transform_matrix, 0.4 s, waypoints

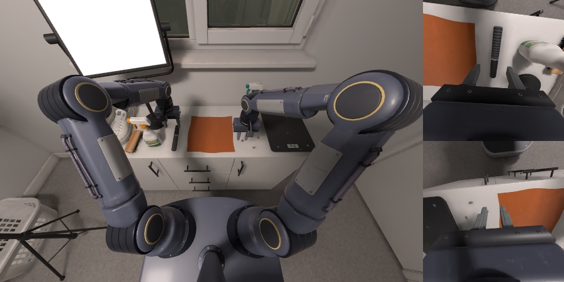R 448 -153 142, 0 0 -100, 0 100 0, 28. L 537 211 129, 0 0 -100, -2 100 0, 60. Base. Head 0 56. Camera 44 0 714, 56 0 -83, 0 -100 0
right matrix: -1.000 0.000 -0.001 0.448 0.000 1.000 -0.001 -0.153 0.001 -0.001 -1.000 0.142; gripper: 0.028
left matrix: -1.000 -0.019 -0.003 0.537 -0.019 1.000 0.005 0.211 0.003 0.005 -1.000 0.129; gripper: 0.060
base: 0.000 0.000 0.000
head: 0.000 0.979

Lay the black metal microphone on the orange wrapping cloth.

right matrix: -1.000 -0.001 -0.001 0.448 -0.001 1.000 0.000 -0.152 0.001 0.000 -1.000 0.094
left matrix: -1.000 -0.018 -0.003 0.537 -0.018 1.000 0.005 0.211 0.003 0.005 -1.000 0.081
head: 0.003 0.976
